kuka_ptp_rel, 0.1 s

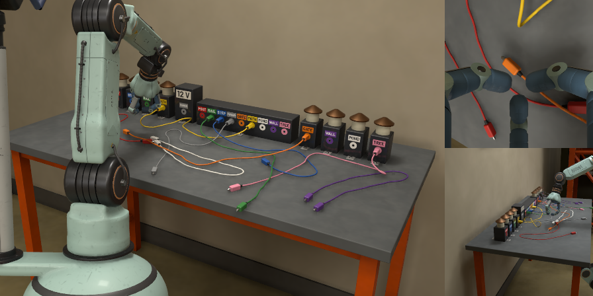R joints 14 -2 106 34 49 110, 508 -18 90, 37 29 -88, -70 -53 -47, 17, tips 0 -16 133, 14 8 132, -14 8 132. Torso joints 17. Base. Camera -1051 -278 582, 93 -1 -37, -1 -100 2

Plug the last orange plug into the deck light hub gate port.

PTP_REL {A1 -1.43, A2 0.27, A3 1.57, A4 0.11, A5 -2.53, A6 0.89}
GRIP(16.4)
